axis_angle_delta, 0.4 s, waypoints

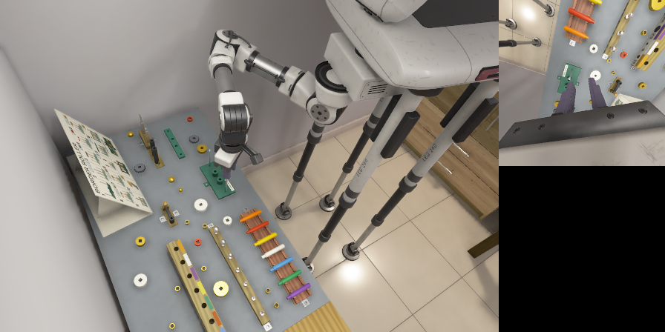R 568 94 217, 0 0 -100, 67 74 0, 26. Base. Camera 761 652 1056, -25 -54 -81, -95 29 10

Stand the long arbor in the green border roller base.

position: 9.1 -12.0 -2.0; rotation: 0.00 -0.01 -1.00 12.4
base: 0.0 0.0 0.0
